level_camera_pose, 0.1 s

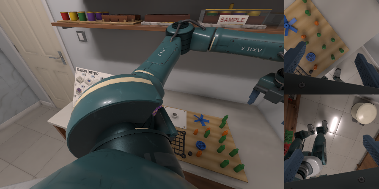R 317 111 -326, 0 100 0, 22 0 -98, 110. L 434 273 261, 27 96 10, 35 0 -94, 91. Base. Head 77 38. Camera 588, 0 62 79, 100 0 0
R579528168500600500522500402110 L609568315527596510535500406091 B500500500 E500500

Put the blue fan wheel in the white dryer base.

L609576324526596515550500413051
